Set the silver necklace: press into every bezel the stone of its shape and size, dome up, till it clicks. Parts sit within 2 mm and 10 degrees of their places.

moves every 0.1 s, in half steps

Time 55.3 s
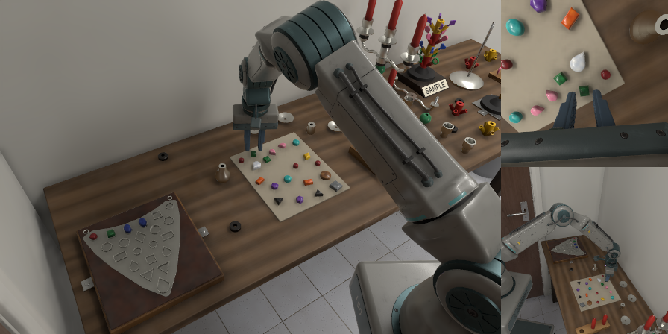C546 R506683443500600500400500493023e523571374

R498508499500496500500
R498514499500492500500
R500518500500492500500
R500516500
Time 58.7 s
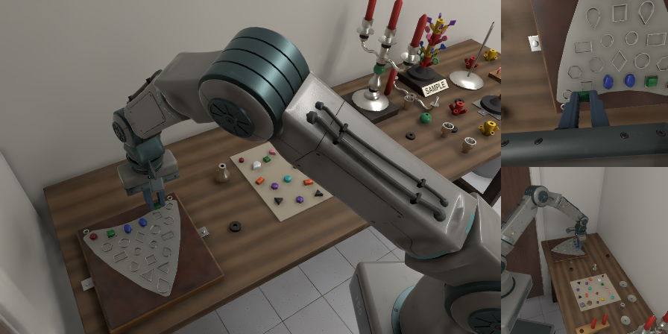C546 R450676387500600500413500450014e502564338

R493522492
hold
R500504500
hold
hold
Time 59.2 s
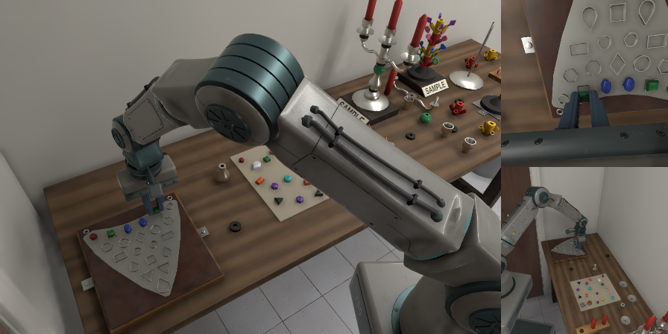C546 R450678386500600500413500450014e501565338

R500506500
R500510500500498500500
R500512500
R502512501
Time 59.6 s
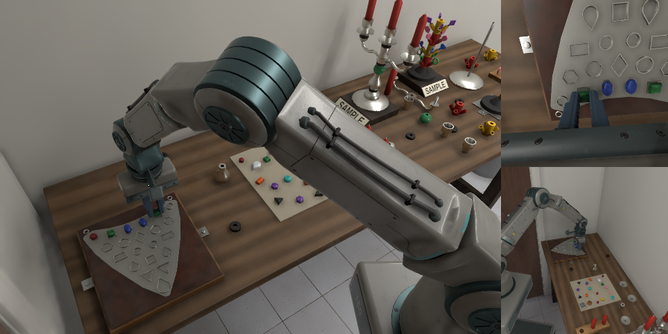C546 R450681386500600500414500450014e500566338

R503512500
R500510500
R500506500
hold
hold
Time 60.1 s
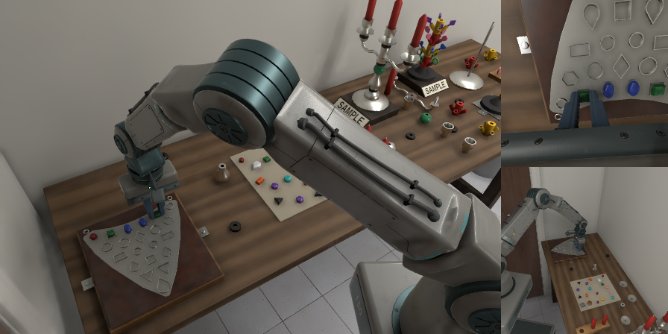C546 R450682386500600500414500450014e500567339

R500504500500500500510
R500504500500500500506
hold
hold
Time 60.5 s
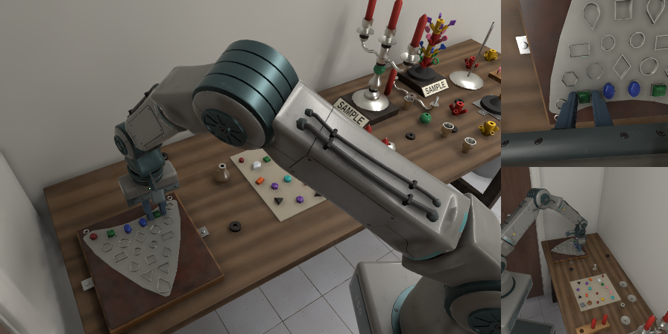C546 R450683386500600500414500450020e500568339

R501492498
R500484500
R500480500
R500486500
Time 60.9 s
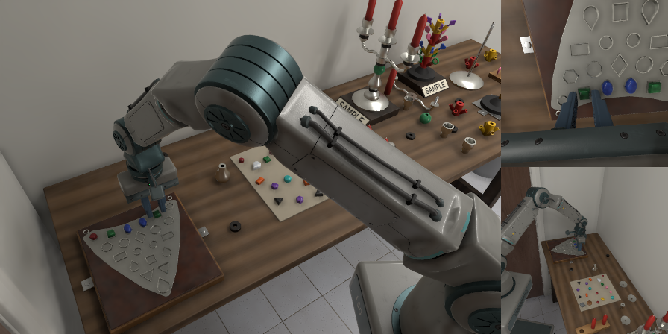C546 R450679386500600500414500450020e500566338

R500496500500500500480
R500504500
R500510500
R500516500
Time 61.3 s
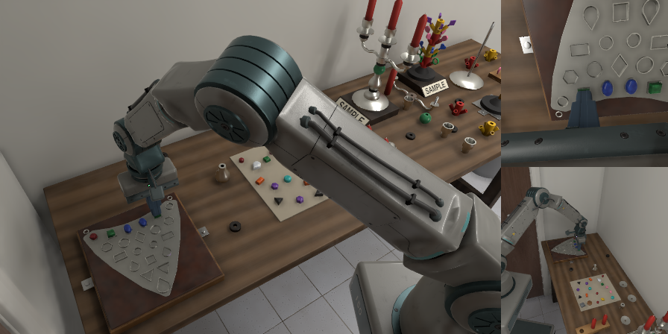C546 R450680386500600500414500450000e500566338

R500520500
R500528500
R500530500
R500530500
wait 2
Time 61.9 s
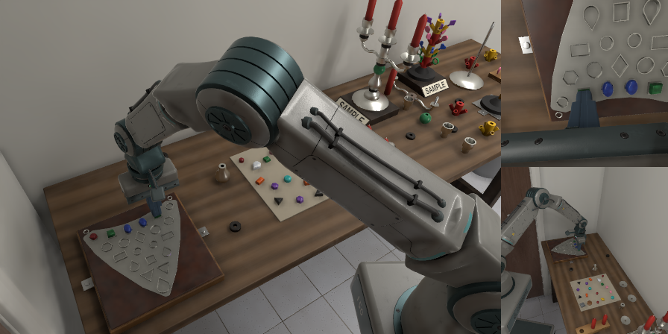C546 R450681386499600500414499450000e500567339

R500516500
R500502500
R500490500
R503478503500500500522
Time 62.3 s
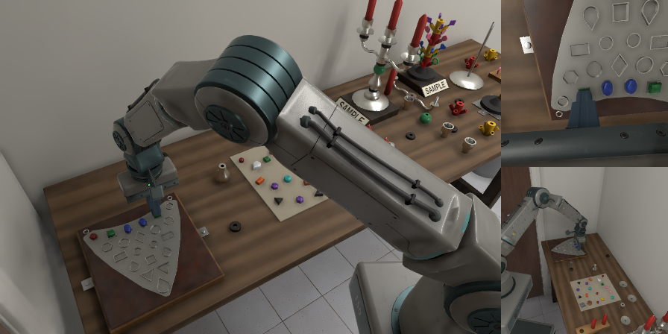C546 R450679386500600500414500450000e500566338

R517468508
R533468516
R555468527
R573472536
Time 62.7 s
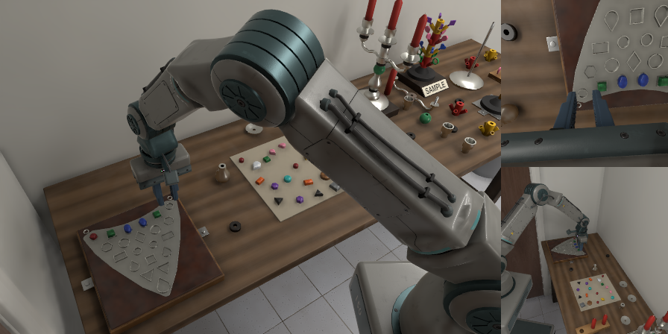C546 R459672391500600500414500450022e505560339

R586476544
R590480545
R590484545
R590488547
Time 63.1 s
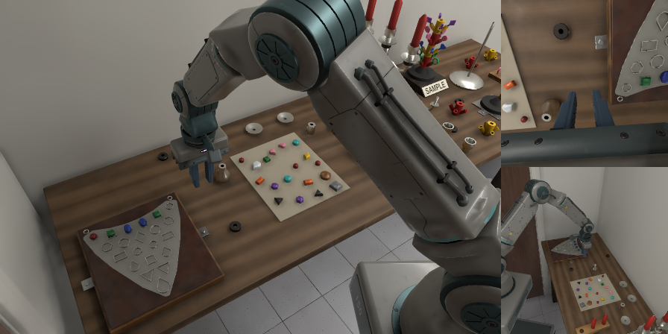C546 R479668400500600500414499450022e515551345

R592494549
R592500549
R589504549
R588508551
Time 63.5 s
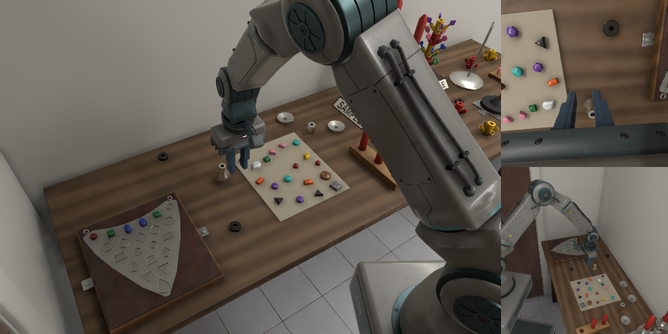C546 R498669411500600500414499450022e524548353

R589514552
R589518552
R588522551e528512541
R585524551501502498500
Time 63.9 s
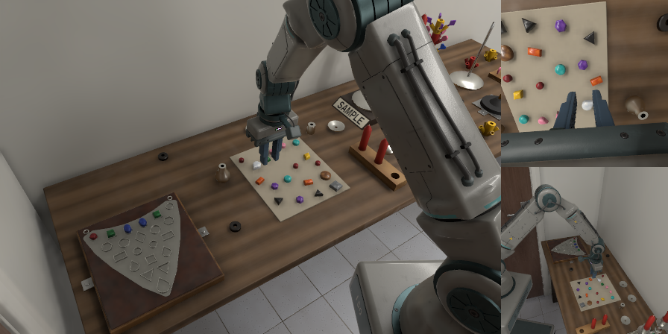C546 R518673422500600500413500450022e531549362

R580526547
R571528542
R556532533
R540532524
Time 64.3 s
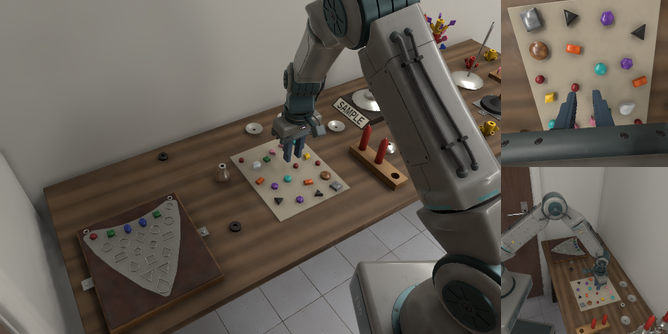C546 R532679430500600500413500450022e537554371

R523528513
R509520505
R502512501
hold
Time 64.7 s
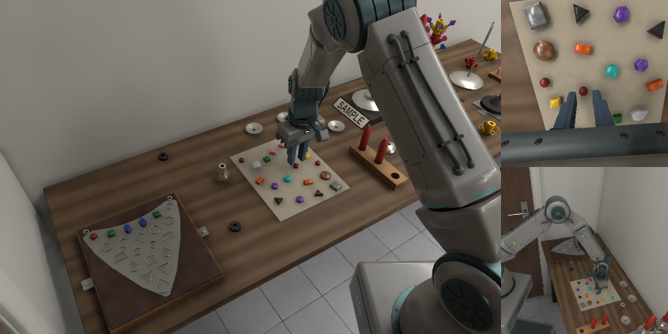C546 R534683431500600500413500450022e538557374

hold
hold
R500506500
R501514498
R501518498500498500500
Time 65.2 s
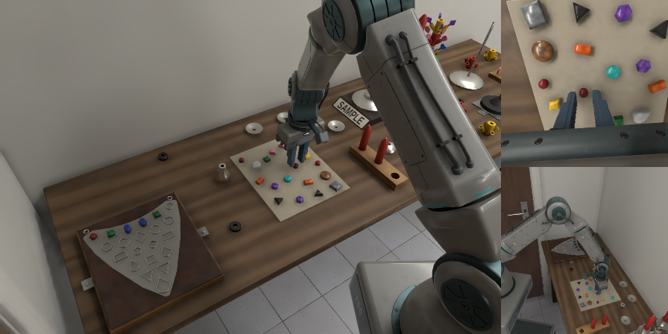C546 R534685431500600500413500450022e538558375

R500516500
R500512500
R500508500
hold
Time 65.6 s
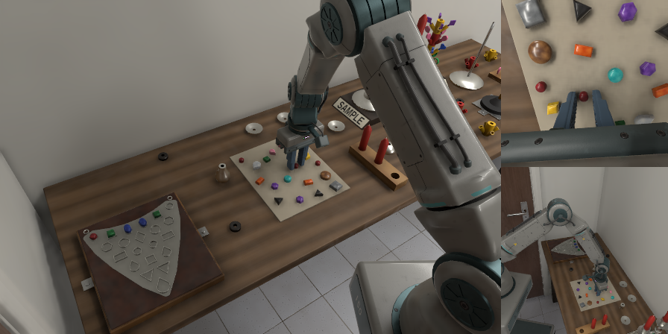C546 R534687431501600500414500450022e538559376

hold
R500500500502500501478
hold
hold
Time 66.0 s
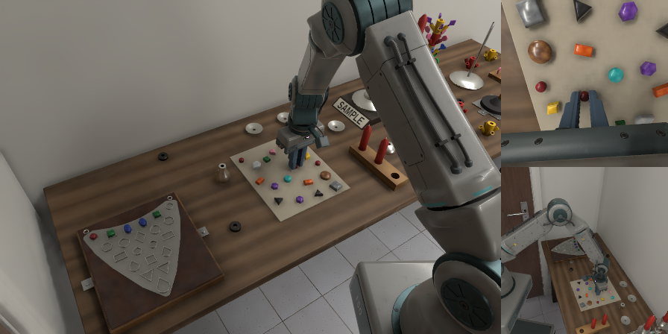C546 R534687431500600501414500450013e539559376

hold
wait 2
R500486500
R498474499
R488462490
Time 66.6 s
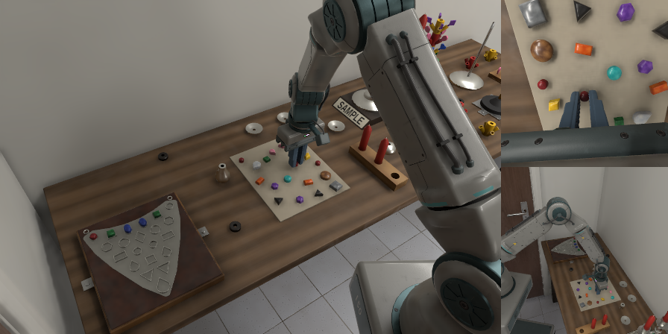C546 R534685431500600501414500450013e539557375

R472458480
R450458467498500499500
R431464455
R419468447
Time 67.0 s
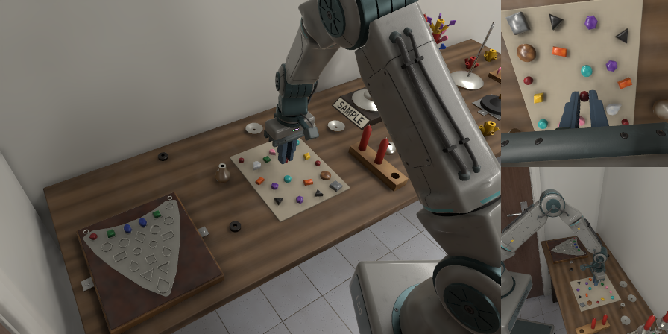C546 R524676425500600500414500450013e534551367

R413470445
R412474444
R410480445
R408486449
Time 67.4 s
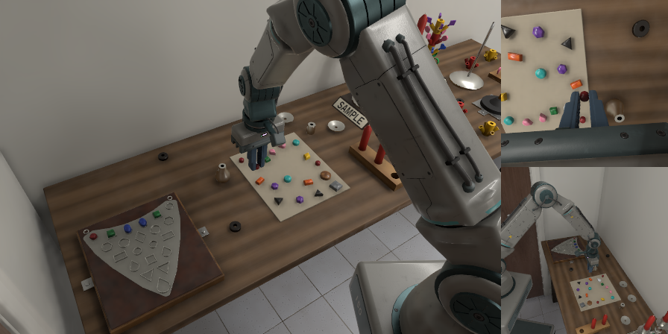C546 R505670413500600500414500450013e526548355

R405488452
R404496453
R404502456
R403508460
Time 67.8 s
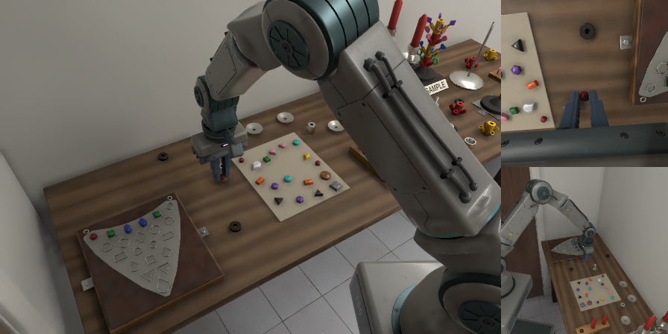C546 R484669403500600500414501450013e517550347

R402512462499502502500
R407518466
R416520470
R432522476
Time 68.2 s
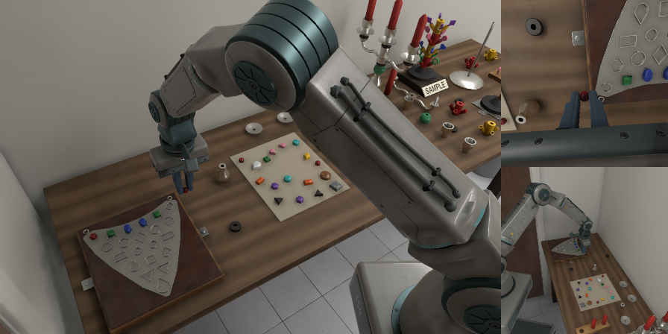C546 R464673396500600500413500450013e508558343

R448526481
R469526490
R487522497
R498512499
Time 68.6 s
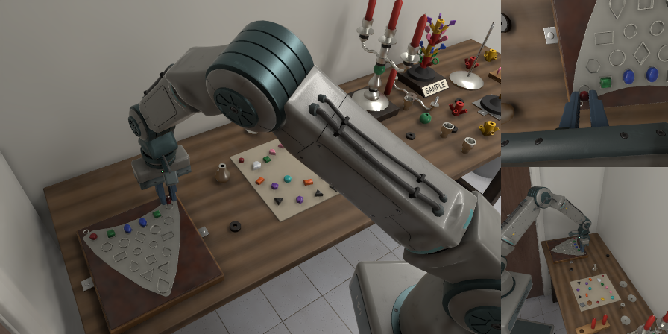C546 R456678393500600500413500450013e503564342

hold
hold
hold
R500504500
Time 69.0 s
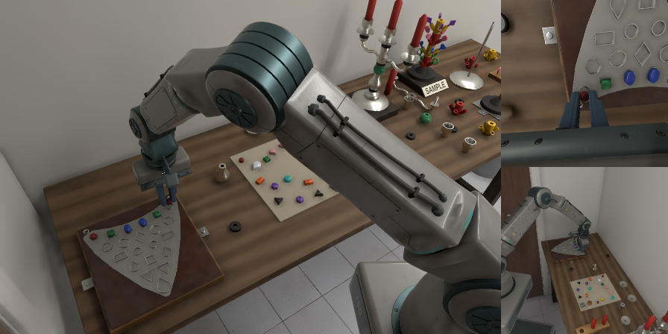C546 R456678393500600500413500450013e503564342

R500510500
R502514501
R502512501
R500512500
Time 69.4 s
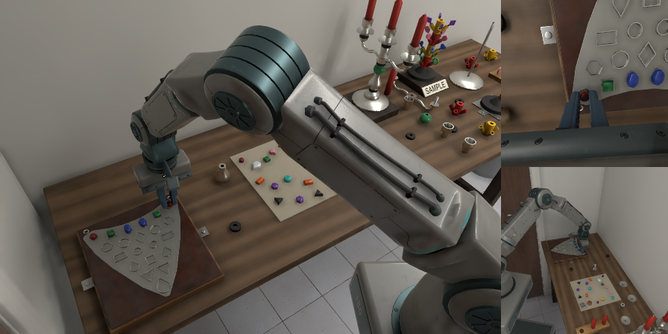C546 R457681393500600500413500450013e503566343

R500512500
hold
hold
R500504500500500500510
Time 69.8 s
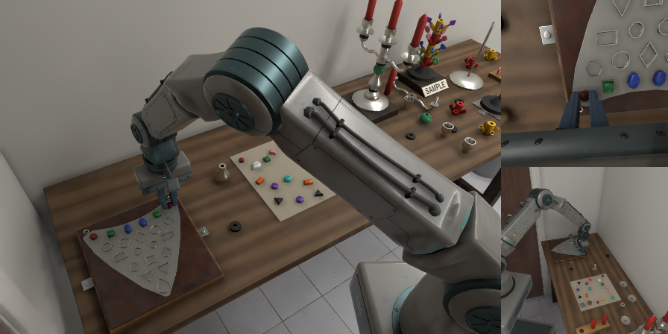C546 R456682393500600500413500450013e502566343

R500504500500500500506
R500504500
hold
R500498500
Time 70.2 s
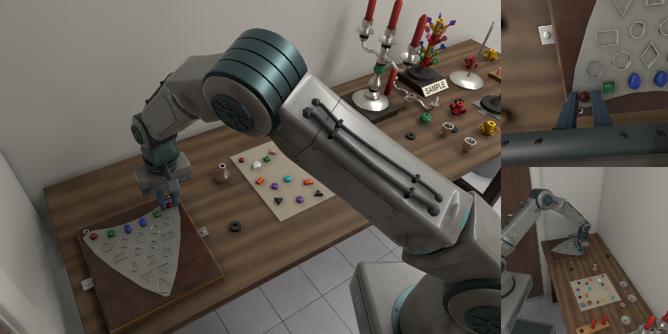C546 R457682393500600500413500450019e502567343

R500488500
R500480500
R500482500
R500492500500500500481
